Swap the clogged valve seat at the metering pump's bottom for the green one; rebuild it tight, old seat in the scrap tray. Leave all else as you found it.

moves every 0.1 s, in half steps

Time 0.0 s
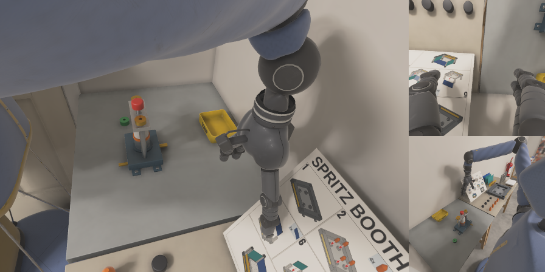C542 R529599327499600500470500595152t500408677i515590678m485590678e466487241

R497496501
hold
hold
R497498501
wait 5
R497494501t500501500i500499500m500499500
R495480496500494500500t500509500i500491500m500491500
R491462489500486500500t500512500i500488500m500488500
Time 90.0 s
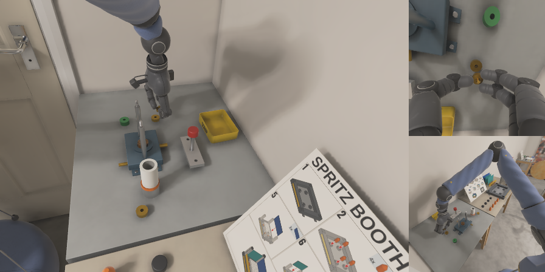C542 R471630426497599516455484588011t500482658i515516660m485514660e461494314

hold
hold
hold
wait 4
R496508501
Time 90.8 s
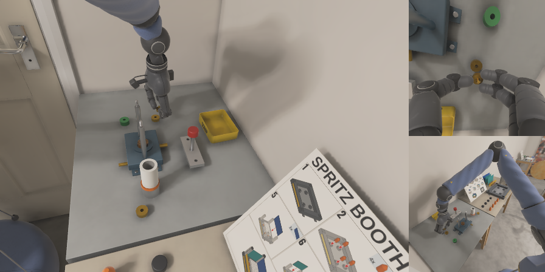C542 R471630426498599516455484588011t500482658i515516660m485514660e461494314

R496518501
R498520499
R498514499
R498508499
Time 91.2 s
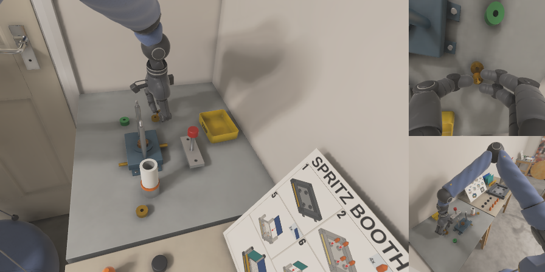C542 R471635426498599516455484588011t500482658i515516660m485514660e462496316

R496504499
R496504499
R498504499
hold
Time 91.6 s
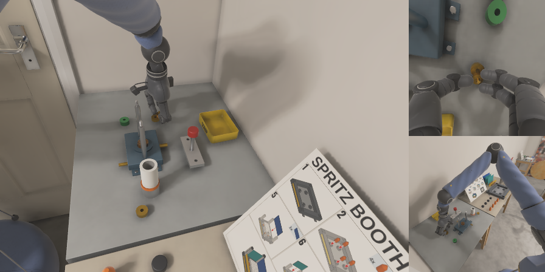C542 R471636426498599516455484588011t500482658i515516660m485514660e462497316

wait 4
R496496499
hold
hold
hold
Rt500501499i500498499m500499499
Rt500499500i500499500m500499500
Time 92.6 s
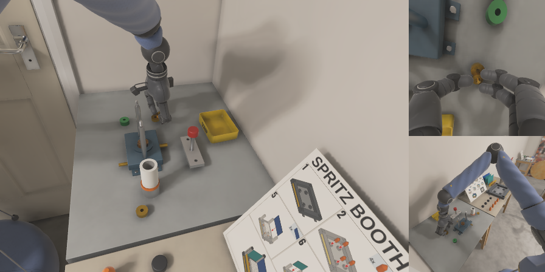C542 R471636426498599516455484588011t500482658i515516660m485514660e462497316

Rt500498500i500502500m500502500
Rt500497500i500503500m500503500
Rt500496500i500505500m500505500
Rt500492500i500509500m500510500
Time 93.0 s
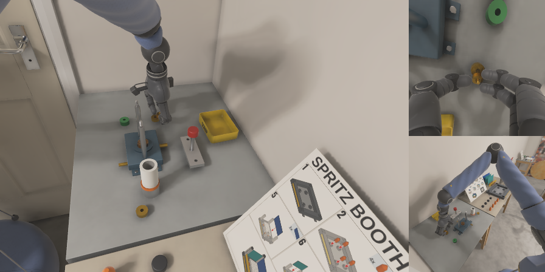C542 R471636426498599516455484588016t500479658i515519660m485517660e462497316

Rt500488500i500513500m500514500
Rm500512500
Rt500494501
Rt500498500
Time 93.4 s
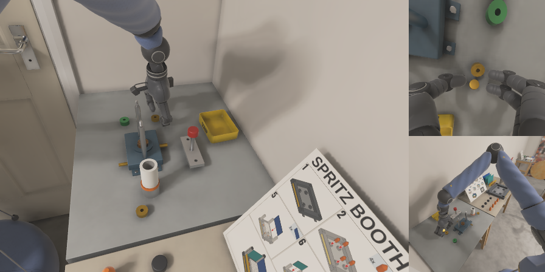C542 R471636426498599516455484588040t500468659i515531660m485530660e462497316

hold
hold
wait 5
R505496504502494486500t500502500i500499500
R515496507502486473500t500504499i500498499m500498499
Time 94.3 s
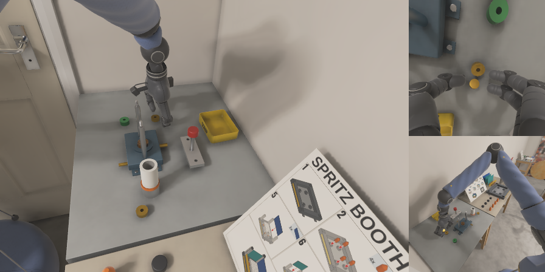C542 R471636426501599517453486587041t500467658i515531660m485531660e462496316

R516496509504484468500t500505500i500496500m500497500
R516500509504484468500t500501500i500499500m500499500
R515504507503484470500t500502500i500498500m500498500
R511506505504486474500t500501500i500498500m500497500
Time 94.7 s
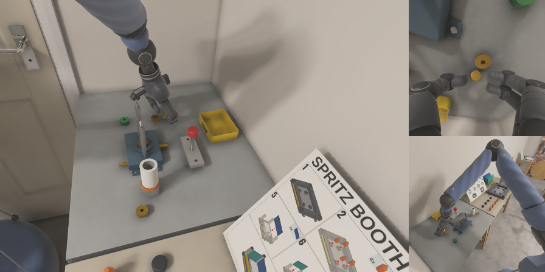C542 R476637428521595521440496580036t500471658i515529660m485529660e460492321

R505506504503492482500t500499500m500499500
R499506502501496490500t500501500m500498500
R498504499502498494500i500499500
R498500499
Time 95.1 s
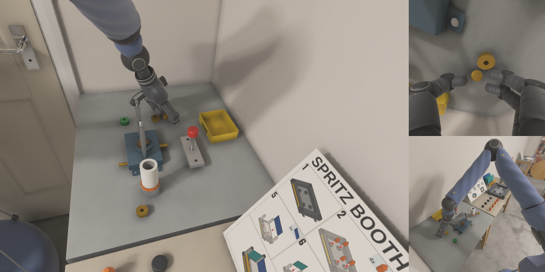C542 R477639429529593524436500577033t500472658i515527660m485527660e460492322

Ri500498500m500499500
Ri500499500
Ri500500501
Ri500501500
hold
R498496499
hold
Rt500503500i500497500m500497500
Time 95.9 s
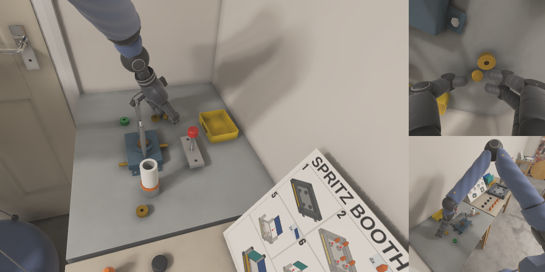C542 R477639429529593524436500577031t500472658i515527660m485526660e460493322

Rt500510500i500489500m500490500
Rt500501500i500499500m500499500
Rt500500501i500498500m500499500
Rt500501500i500496500m500496500
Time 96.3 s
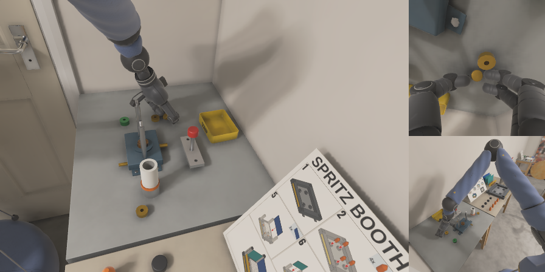C542 R477639429529593524436500577024t500476659i515522660m485522660e460493322

Rt500503500i500495500m500495500
Rt500504500i500495500
Rt500504500i500497500m500497500
Rt500500499i500499499m500499500
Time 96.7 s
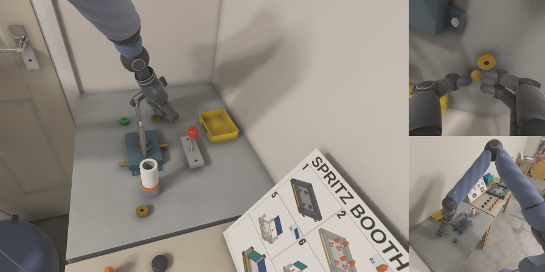C542 R477639429529593524436500577015t500480659i515518661m485517660e460493322

Rt500502498i500497498m500499499
Rm500499499
Rt500501499i500498499
Rt500502500i500497500m500498500
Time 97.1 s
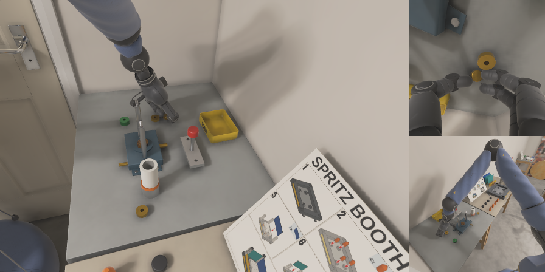C542 R477639429529593524436500577014t500480657i515517659m485516659e460493322

Ri500497499
Rt500503500i500496499
Rt500504499i500495498m500498499
R498496499m500498499
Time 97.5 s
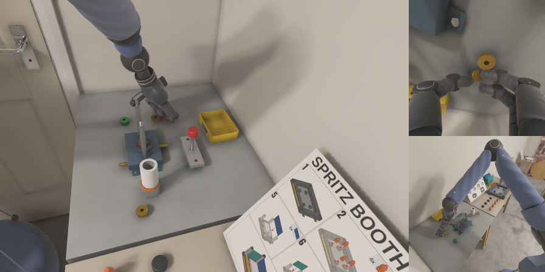C542 R477639429529593524436500577011t500482658i515517660m485514659e460492322

R498494499i500494498
R498492499m500498500
R498490499i500493497
R497488501496502505500t500503499i500494497
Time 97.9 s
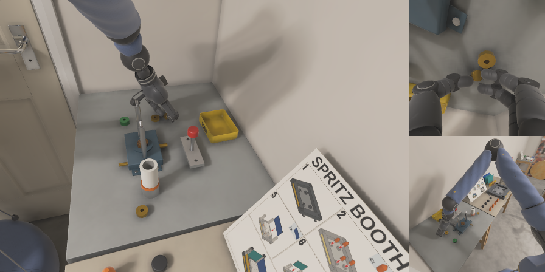C542 R477638429529593524436500577010t500482658i515517661m485512658e460492322

R497486501492504512500t500502499i500495497m500501500
R499486502488504519500t500501500m500502501
R499488502484506524500i500496498
R499488502482506526500t500500501
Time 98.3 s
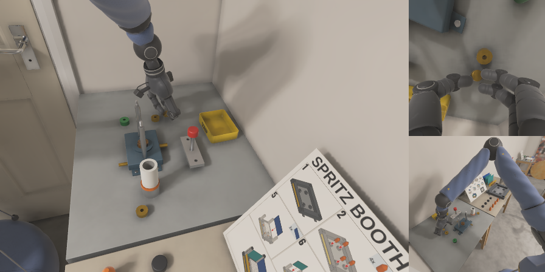C542 R477636429515598513440499580011t500482658i515517661m485513659e459490326

R497490501481506528500
R497490501481508528500e510520541
R496492501481508528500i500497498m500501500e520536538
R494492500481508528500t500501499e517530545
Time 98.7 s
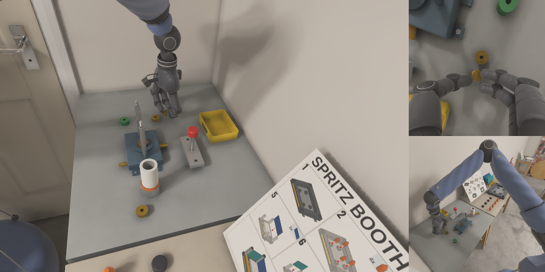C542 R477635429494600498444498583012t500481659i515516661m485514659e460493334

R494494500481506528500
R491494501481506528500
R491496501481508528500m500501501
R491498501481508528500
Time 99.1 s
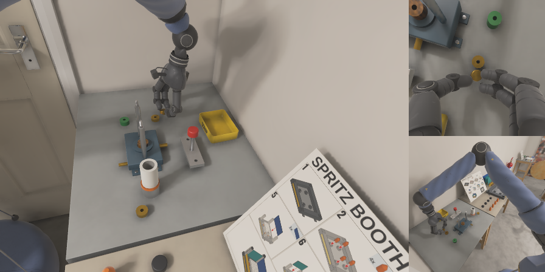C542 R475634429473595485449499586012t500481659i515516661m485515660e460496346

R492500500483506526500
R494500500488504517500
R494498498
hold
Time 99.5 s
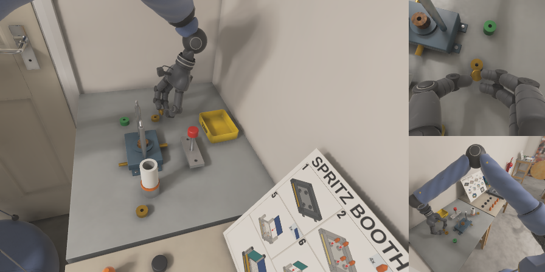C542 R474634429463591479452500587013t500481659i515516661m485515660e460498356

hold
hold
hold
hold
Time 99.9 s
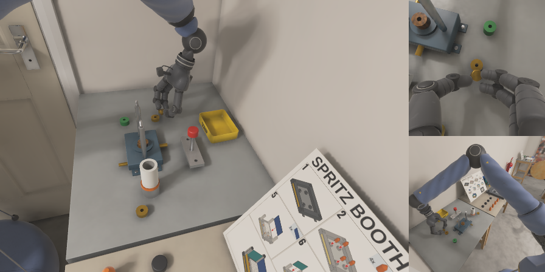C542 R474634429463591479451500587013t500481659i515516661m485515660e460498356

R498496499
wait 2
R491496495510500503500
R483494488524500505500
R480494483531500508500
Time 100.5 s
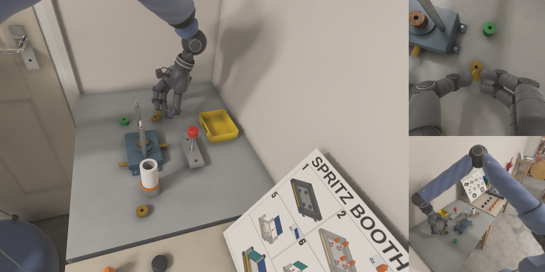C542 R472634428461591486451493587013t500481659i515516661m485515660e463500346

R478494483533500508500
R480496490527500506500
R487498496517500505500
R492498500508500502500
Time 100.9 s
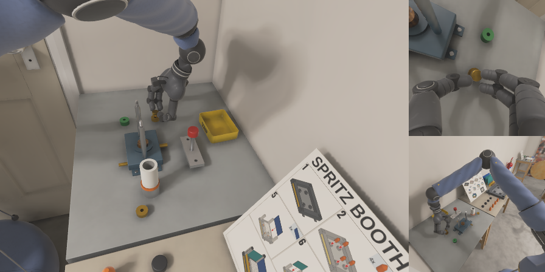C542 R469634426457590504452474584013t500481659i515516661m485515660e468507326

R496498501504500501500
hold
hold
hold
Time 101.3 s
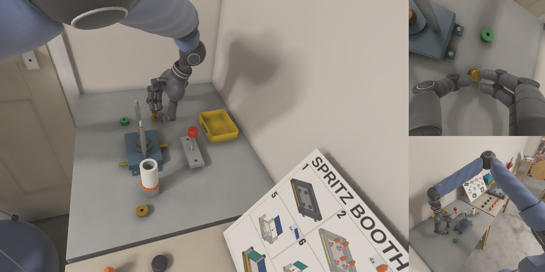C542 R468634426456590505452472583013t500481659i515516661m485515660e468507324

hold
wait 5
R496498499
R496500499
hold
